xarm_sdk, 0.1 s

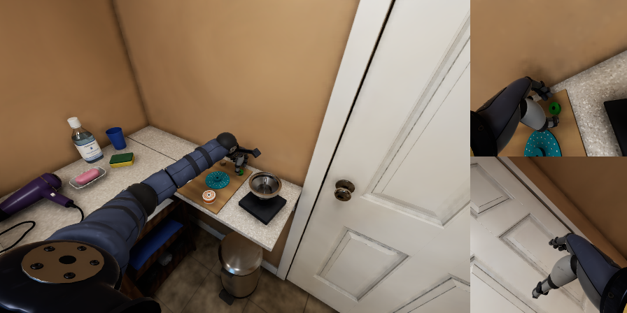R 518 -397 474, 98 22 2, 21 -96 18, 96, tips 15 -12 123, 21 106 124, 4 106 125, -13 107 122, -28 104 102. L 668 375 42, 2 1 -100, -98 -20 -2, 43, tips 15 -18 125, 23 -76 125, 6 -76 125, -10 -40 66, -22 -39 60. Base. Head 33 38. Camera 122 47 597, 66 43 -61, 55 -84 0
right.set_servo_cartesian([518.4, -396.9, 473.7, 84.0, -79.8, 108.6])
right.set_gripper_position(850)
right.move_thumb(14.9, -12.0, 123.1)
right.move_index(21.1, 105.7, 124.2)
right.move_middle(3.9, 106.3, 125.3)
right.move_ring(-12.6, 106.7, 121.6)
right.move_little(-28.2, 104.4, 102.2)
left.set_servo_cartesian([667.7, 375.1, 41.6, -179.0, 0.3, -78.7])
left.set_gripper_position(377)
left.move_thumb(14.9, -18.1, 124.6)
left.move_index(23.5, -75.6, 125.4)
left.move_middle(6.1, -75.8, 125.3)
left.move_ring(-9.7, -40.4, 65.7)
left.move_little(-21.5, -38.9, 59.5)
base.move(0.0, 0.0, 0.0)
head.move(33.1, 37.8)

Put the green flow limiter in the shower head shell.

right.set_servo_cartesian([518.6, -396.8, 473.7, 84.0, -79.8, 108.6])
left.set_servo_cartesian([667.7, 375.0, 22.5, -179.4, 0.1, -79.2])
left.set_gripper_position(381)
left.move_thumb(14.8, -17.8, 124.6)
left.move_index(23.4, -75.7, 125.2)
left.move_middle(6.1, -75.9, 125.4)
left.move_ring(-10.2, -40.5, 66.0)
left.move_little(-21.4, -39.0, 59.5)
base.move(-0.1, 0.0, 0.0)
